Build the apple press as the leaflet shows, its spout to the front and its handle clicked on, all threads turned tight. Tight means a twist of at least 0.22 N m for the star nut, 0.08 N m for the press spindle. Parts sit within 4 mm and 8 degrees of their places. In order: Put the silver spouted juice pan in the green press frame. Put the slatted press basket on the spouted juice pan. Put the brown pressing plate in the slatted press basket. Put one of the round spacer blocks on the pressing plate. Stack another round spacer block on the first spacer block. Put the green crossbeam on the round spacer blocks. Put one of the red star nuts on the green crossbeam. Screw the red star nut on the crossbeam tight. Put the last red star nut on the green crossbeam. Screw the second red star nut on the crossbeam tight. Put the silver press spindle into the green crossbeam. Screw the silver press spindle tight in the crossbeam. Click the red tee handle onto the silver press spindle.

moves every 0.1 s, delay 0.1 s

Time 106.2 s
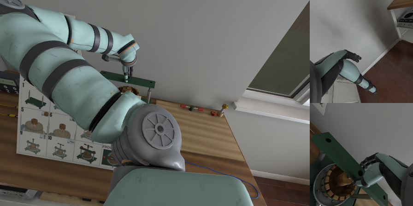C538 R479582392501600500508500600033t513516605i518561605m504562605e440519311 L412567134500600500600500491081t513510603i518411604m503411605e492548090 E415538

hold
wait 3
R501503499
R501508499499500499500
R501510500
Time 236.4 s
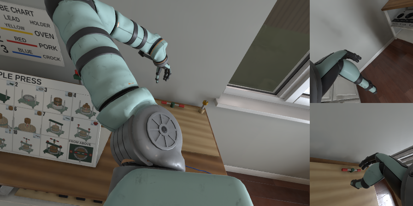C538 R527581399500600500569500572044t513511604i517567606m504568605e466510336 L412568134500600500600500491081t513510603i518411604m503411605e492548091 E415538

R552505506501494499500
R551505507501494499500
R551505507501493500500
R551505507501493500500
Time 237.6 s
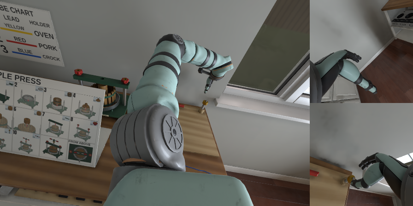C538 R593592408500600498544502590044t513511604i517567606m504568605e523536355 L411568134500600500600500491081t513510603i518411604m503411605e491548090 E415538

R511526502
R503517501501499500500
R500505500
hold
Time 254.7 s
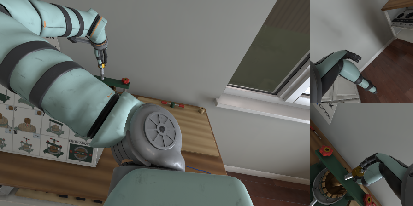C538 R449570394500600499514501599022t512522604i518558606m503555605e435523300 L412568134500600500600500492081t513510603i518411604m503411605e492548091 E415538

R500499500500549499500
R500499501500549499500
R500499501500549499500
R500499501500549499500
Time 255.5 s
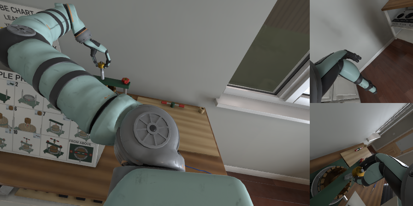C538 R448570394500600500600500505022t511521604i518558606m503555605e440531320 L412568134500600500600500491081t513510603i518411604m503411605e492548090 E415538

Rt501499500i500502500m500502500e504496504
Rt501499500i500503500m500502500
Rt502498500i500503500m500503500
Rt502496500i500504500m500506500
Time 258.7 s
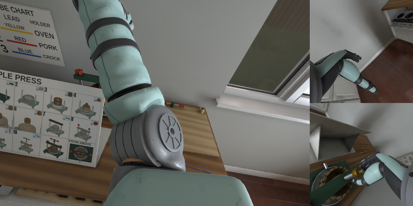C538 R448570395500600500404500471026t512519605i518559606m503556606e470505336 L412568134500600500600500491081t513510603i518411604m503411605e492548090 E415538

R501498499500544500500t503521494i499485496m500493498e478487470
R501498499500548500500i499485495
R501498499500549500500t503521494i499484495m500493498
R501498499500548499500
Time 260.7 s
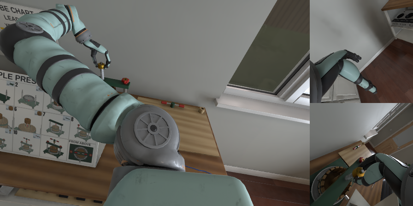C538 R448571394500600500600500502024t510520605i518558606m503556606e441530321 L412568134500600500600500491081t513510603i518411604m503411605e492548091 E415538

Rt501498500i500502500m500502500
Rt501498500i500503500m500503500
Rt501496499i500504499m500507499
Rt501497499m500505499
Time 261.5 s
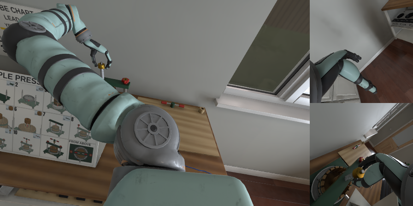C539 R448571394499600499599501515035t512516604i518563605m503563605e437532315 L412568134500600500600500491081t513510603i518411604m503411605e492548090 E415538

R501498499501451499500
R502498499501451500500
R502498500500451500500e498483477
R502498501500452500500
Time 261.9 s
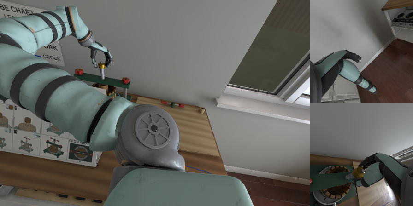C538 R449571395499600499562501578034t512516605i518562605m503563605e434528302 L412568134500600500600500492081t513510603i518411604m503411605e493548091 E415538

R502498501501452500500
R502499501501451500500
R502499500500451500500
R502499500500451500500
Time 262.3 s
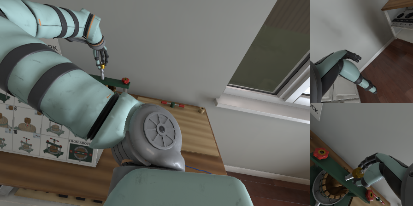C538 R449571395500600500492500600034t512516605i518562605m503563605e442511303 L412568134500600500600500492081t513510603i518411604m503411605e492548091 E415538

R501500501500451500500
R500499501499451501500e536476535
R500499501499451501500
R501499501500451501500
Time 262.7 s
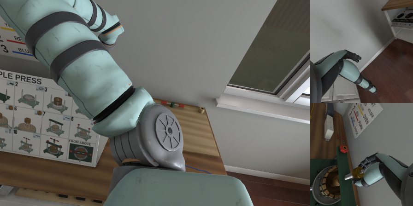C538 R448571395501600500427500568034t512516605i518562605m503563605e456500317 L412568134500600500600500491081t513510603i518411604m503411605e492548091 E415538

R501499500499451501500
R501499500499451500500
R502499500499450500500e531511536
R503498500499461501500t500505500i500496500m500496500
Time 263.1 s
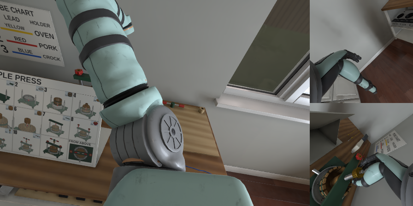C538 R448571395501600501400501509034t512516605i518562605m503563605e466501328 L412568134500600500600500491081t513510603i518411604m503411605e492548091 E415538

R503498500500480501500
R501499499500493500500t500505500i500496500m500496500
Rt500505500i500501500m500496500
R501498499t501500500m500496500
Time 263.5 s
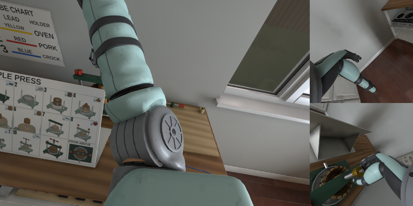C538 R448571395500600500404500471027t512520605i518560605m503559605e472504336 L412568134500600500600500491081t513510603i518411604m503411605e492548090 E415538

Rm500496500
R501498500500511500500m500498500
R501499499500531500500t501508498i500496499
R501499498500544500500t501513497i500493499m500498499
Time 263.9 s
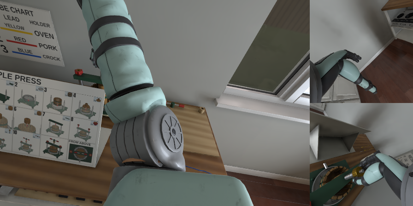C539 R448571395500600500402500478027t513519605i518561605m503556605e471504335 L412568134500600500600500491081t513510603i518411604m503411605e492548090 E415538

R501498498500548500500t501517495i500491498m500497498
R501497499501549500500t502517495i499491498m500495498e470495464
R500498499501549500500t504519495i499490498
R500498499500549500500t504520494i499489497m501494498
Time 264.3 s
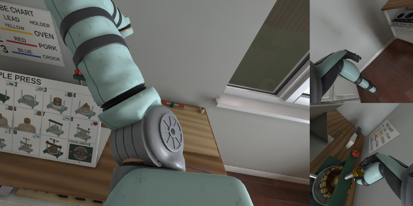C538 R448571395500600500412500547023t511522604i518559605m503556605e460500321 L412568134500600500600500492081t513510603i518411604m503411605e492548091 E415538

R500498500500548499500
R500498500500549499500
R500498500500549500500
R499498500501549500500
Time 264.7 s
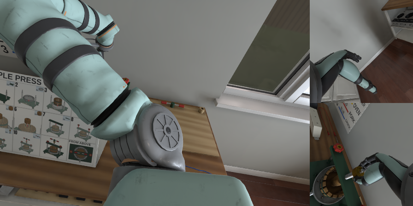C538 R449572395500600499477501597022t512522604i518558605m504556605e441511303 L412568134500600500600500492081t513510603i518411604m503411605e492548091 E415538

R499498500501549499500
R499498501500549499500
R499498501500549499500
R500498501501549499500t506520493
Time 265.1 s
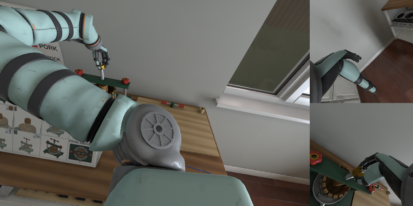C538 R448572394499600499541501591022t511522604i518558605m504556605e434526300 L412568134500600500600500492081t513510603i518411604m503411605e492548091 E415538

R500499501501549499500
R500499501500549499500e512501534
R501499502500549500500
R501498502500539500500t502510498i500494499m500497499
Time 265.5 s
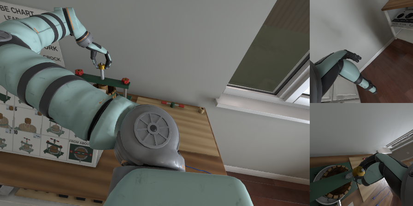C538 R448572394500600500595500530022t512523604i518559605m504556605e438531316 L412568134500600500600500491081t513510603i518411604m503411605e492548091 E415538

R502497502500521499500t499500500i500499500m500499500
Rt499499500i500501500m500501500
R502498501500502500500t500499500m500502500
Rt501499500i500502500m500502500
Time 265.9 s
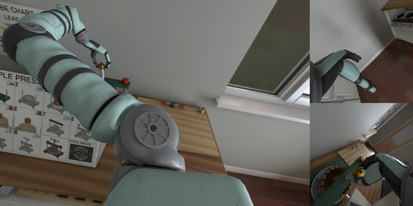C538 R448572394501600500600499502026t510521604i518560605m503557605e441531321 L412568134500600500600500491081t513510603i518411604m503411605e492548091 E415538

Rt501498500i500503500m500503500
Rt501497500m500503500
Ri500501500
Ri500498500
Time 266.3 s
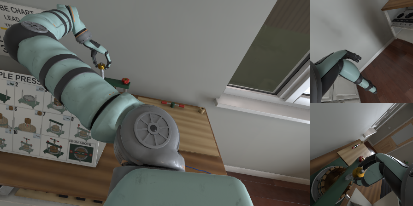C538 R448572395501600500600499501031t511518604i518563605m503561605e441531321 L412568134500600500600500491081t513510603i518411604m503411605e492548091 E415538

R501499500500489501500t501498500i500499500m500501500
R501499500500469501500m500501500e484503470
R501498499500455500500
R501497498500451500500i500501500m500501500
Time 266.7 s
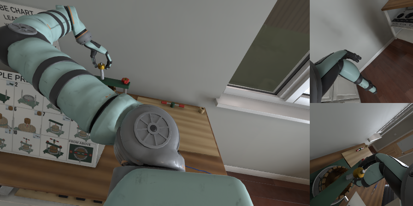C539 R448572395499600500595501532033t512516604i518562605m503562605e436532310 L412568134500600500600500491081t513510603i518411604m503411605e492548090 E415538

R502498499501451500500
R502498500501452499500e498483477
R502498501501452499500
R503499501500451500500t501500500
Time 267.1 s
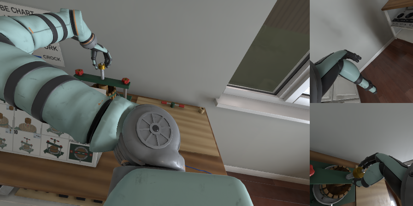C538 R448572395500600499547501588034t512516604i518563605m503563605e435524300 L412568134500600500600500492081t513510603i518411604m503411605e492548091 E415538

R502499501500451500500
R502499500500451500500
R502499500500452500500
R501499501500452501500
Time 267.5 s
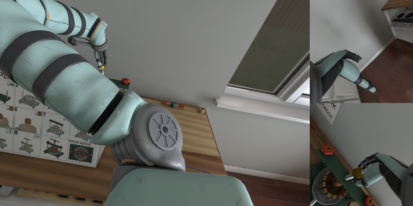C538 R448572395501600500474501597034t513516604i518563605m503563605e446505306 L412568134500600500600500491081t513510603i518411604m503411605e492548091 E415538

R500499501499451501500
R501499501499450501500e539486538
R501499501499450501500
R501499500499451501500
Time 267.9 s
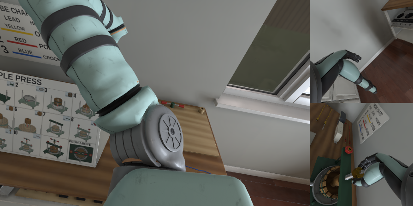C538 R448571395501600500415501553034t513516604i518563605m503563605e462498321 L412568134500600500600500491081t513510603i518411604m503411605e492548091 E415538

R501499500499451501500
R501499500499451501500
R502499500500461500500t500505500i500496500m500495500
R503499500500480500500e512507514
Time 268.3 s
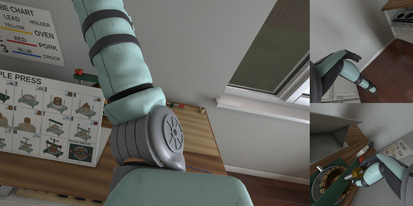C538 R448571395500600500402500483034t513516604i518563605m503563605e473503335 L412567134500600500600500491081t513510603i518411604m503411605e492548090 E415538

R502498499499493500500i500496500m500495500
Rt500504500m500495500
R502498499500500501500t500499500i500501500m500495500
Rt500501500i499500500m500499500
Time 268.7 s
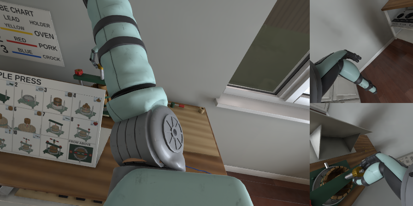C538 R448572395500600500404500471026t513520605i518560605m503557605e475504337 L412568134500600500600500491081t513510603i518411604m503411605e492548090 E415538

R501499499500511500500t501508498i500495499m500498499
R501499499500531500500t502516496i499490498m500496498
R501498499500545500500t502516496i500490498
R501498499500549500500t502517495i499490497m501495498
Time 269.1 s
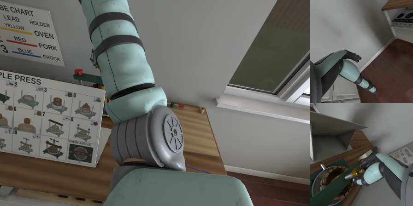C539 R448572394500600500400500493024t512521604i518559605m503556605e472501332 L412568134500600500600500491081t513510603i518411604m503411605e492548090 E415538

R500498499501549499500t502518495i500489497m501495498e470494464
R500498499501548499500t502519494i499488497m501494498
R501498500500549500500t503519494
R500498500500549500500
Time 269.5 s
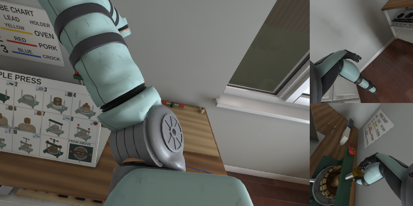C538 R449572395500600500422500563023t512522604i518558605m504556605e459498317 L412568134500600500600500492081t513510603i518411604m503411605e492548091 E415538

R500498499500548500500
R500498500500548500500
R500498500501549499500
R500498500501549499500
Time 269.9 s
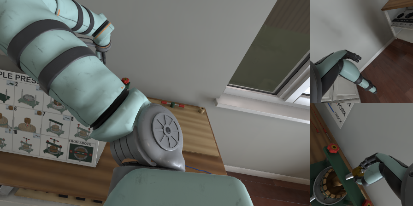C538 R449572394499600499495501600023t512522604i518558605m504556605e439514301 L412568134500600500600500492081t513510603i518411604m503411605e492548091 E415538

R499499500500549499500
R500499501500549499500
R500499501501549499500
R500499501501549499500e505511527
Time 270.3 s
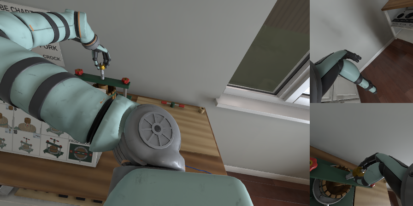C538 R449572394499600499565501576023t512522604i518558605m504556605e433531304 L412568134500600500600500491081t513510603i518411604m503411605e492548091 E415538

R500499501500549500500
R501499501500549500500
R501498501500539499500t502509498i500494499m500497499
R501498501500520500500t499500500i500499500m500499500
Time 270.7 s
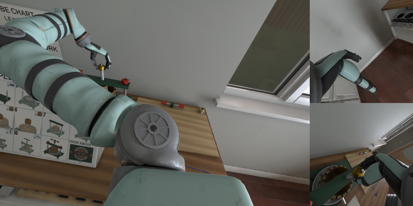C538 R448573394500600500598500520023t512522604i518558605m504556605e437532315 L412568134500600500600500491081t513510603i518411604m503411605e492548091 E415538

R502498501500507500500t500499500i500501500m500501500
Rt501498500i500502500m500502500
R501498500t501498500i500502500m500502500
Rt501498500i500503500m500503500
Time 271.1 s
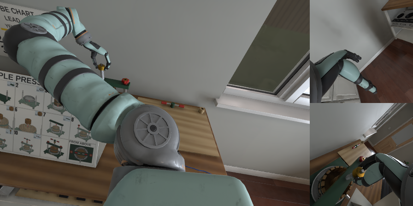C538 R448573395501600500600499502028t511519604i518560606m503558606e441531321 L412568134500600500600500491081t513510603i518411604m503411605e492548091 E415538

Rt500497500i500503500m500504500
Rt500497500i500501500
Rt501498500
R501499500500489501500
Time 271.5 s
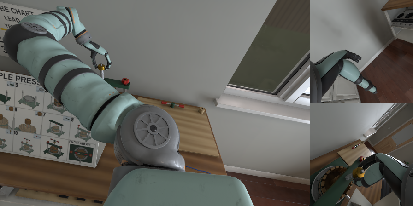C538 R448573395500600500600500502033t511516604i518562606m503562606e441531321 L412568134500600500600500491081t513510603i518411604m503411605e492548091 E415538

R501500500499469501500e484505472
R501499499500456500500
R501497498501452500500e485499462
R502497499501451500500
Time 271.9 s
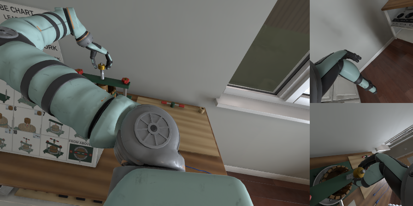C538 R448573395499600499587501549033t512516604i518562606m503562606e436532310 L412568134500600500600500492081t513510603i518411604m503411605e492548091 E415538

R503498500500451500500
R502499501500451500500
R502499501501452500500e515459495
R502499500501452500500
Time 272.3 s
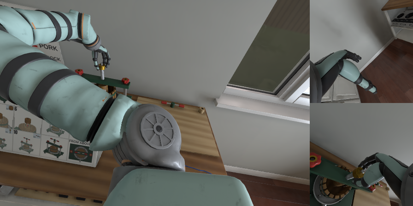C538 R448572395500600499529501596033t512516604i518562606m503562606e435524300 L412568134500600500600500492081t513510603i518411604m503411605e492548091 E415538

R502499500500451500500
R502499501500451500500
R501499501500451500500e541467532
R500499501500451501500
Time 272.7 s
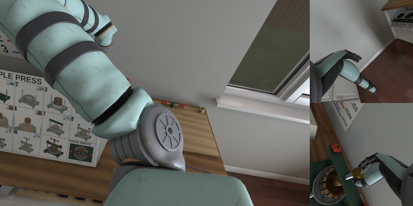C538 R449572395501600500448500586033t512516604i518562606m503562606e453499311 L412568134500600500600500491081t513510603i518411604m503411605e492548091 E415538

R500499501499451501500
R501499500499451500500
R501499500500451501500e534503537
R501499500499451501500
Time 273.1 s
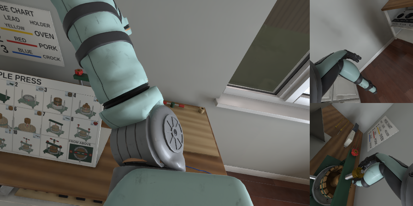C538 R448572395501600500407501536033t512516604i518562606m503562606e464497322 L412568134500600500600500491081t513510603i518411604m503411605e492548091 E415538

R502499500499451500500
R503499500500461500500t500505500i500494500m500494500
R503499500500479500500
R501498499499492500500i500494500
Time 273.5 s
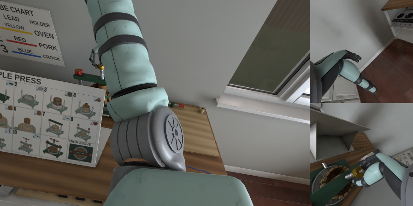C539 R448572395500600501403500474029t512518604i518560606m503560606e475502335 L412567134500600500600500491081t513510603i518411604m503411605e492548090 E415538

Rt500504500i500500499m500494499
Rt500499500m500494499
Rt501500500i500498500m500499500
R502498499500512500500t501508498i500491499m500498499
R501499499500531500500t502515496i499487497m500496498e488485480
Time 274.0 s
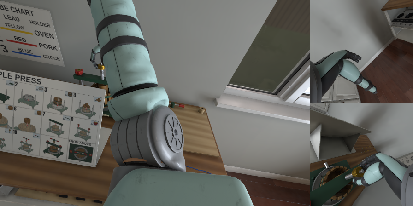C538 R448572395500600500404500471026t512519605i518559605m503555606e476503337 L412567134500600500600500491081t513510603i518411604m503411605e492548090 E415538

R501499499500544500500t502521494i499485496m500493497
R502498499501548500500
R501498499501549500500m501493498
R501498499500549500500i499485495e468498464
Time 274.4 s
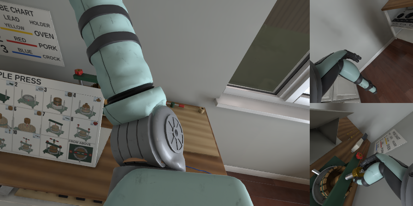C538 R448573395500600500404500530022t511521604i518557606m503555605e468497326 L412568134500600500600500492081t513510603i518411604m503411605e492548091 E415538

R501498499500549500500
R501498499500548499500
R501498499500548499500
R500499499500549500500
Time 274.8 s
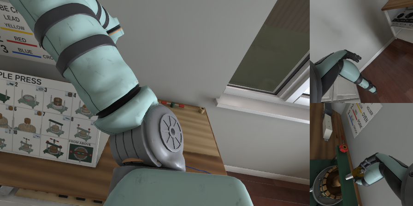C538 R449573395500600499459501591022t512521604i517557605m504555605e449503307 L412568134500600500600500492081t513510603i518411604m503411605e492548090 E415538

R500498499501549500500
R500499499501548499500
R499499499500548499500
R500499500500549499500
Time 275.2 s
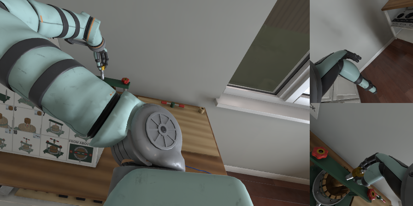C538 R449573394499600500532501595022t511521604i517557605m504555605e435524300 L412568134500600500600500492081t513510603i518411604m503411605e492548091 E415538

R500499500500550499500t505520494i500486496
R500499500500549499500e504514527
R499499500500548499500
R499499500500549500500
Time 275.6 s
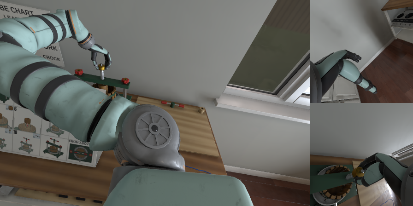C538 R448573394500600500588500547022t512521604i518557606m504555606e435531311 L412568134500600500600500491081t513510603i518411604m503411605e492548091 E415538

R500499501500539500500t502510498i499492498m500496499
R500498502500520499500t499499500i500499500m500499500
R500498501499507500500t500498500i500501500m500501500
Rt501498500i500501500
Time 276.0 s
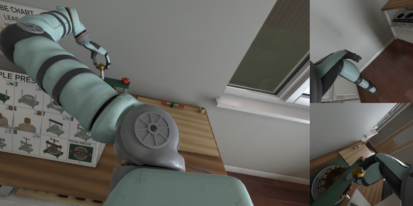C538 R448573394501600500600499502024t511520604i518558606m503556606e441531321 L412568134500600500600500491081t513510603i518411604m503411605e492548091 E415538

Rt501498500i500501499m500501499
R501499500500500500500t500497500i500502499m500502499
Rt500496500i500504499m500506499
Rt501497500m500506499
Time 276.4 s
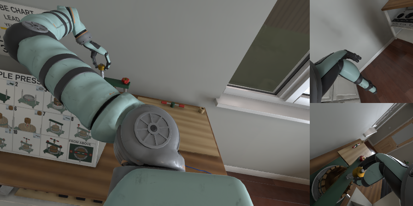C538 R448573394500600500600500501029t511518604i518561605m503559605e441531321 L412568134500600500600500491081t513510603i518411604m503411605e492548091 E415538

Ri499502500m500504500
R501499500500489500500m500501500e494501490
R501499500500469500500t501500500i500499500
R502498499500455500500m500499500e481502461
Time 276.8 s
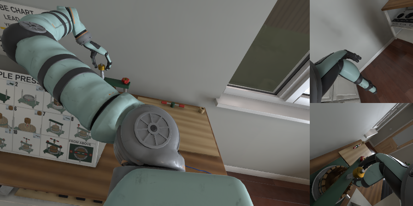C538 R448573394500600500600500508035t512516604i518563605m503564605e440531319 L412568134500600500600500491081t513510603i518411604m503411605e492548090 E415538

R502498499500451500500
R502498499500451500500
R502498500501451500500
R502498501501451500500e507469486
